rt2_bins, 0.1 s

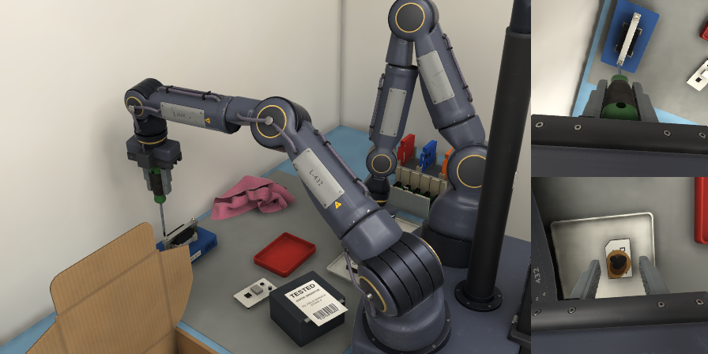R 265 -94 48, 4 30 -95, 99 -12 0, 50. L 666 133 226, 6 -4 -100, -98 -17 -6, 31. Base. Camera -202 952 939, 49 -70 -52, -83 -55 -5

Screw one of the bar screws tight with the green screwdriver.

0 128 128 128 128 128 128 139 128 128 127 126 128 153 255 128 128 128
